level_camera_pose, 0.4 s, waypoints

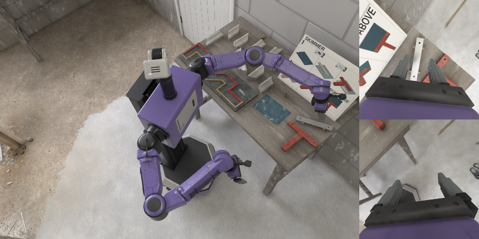R 116 1284 401, 44 90 3, 8 0 -100, 94. L 568 1283 693, 31 94 -15, -44 0 -90, 50. Base. Camera 2266, -13 87 48, 99 14 0
R529821350544590503508500400094 L642821423531594485456500410050 B500500500

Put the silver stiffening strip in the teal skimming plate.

L643848424531594485456500410050
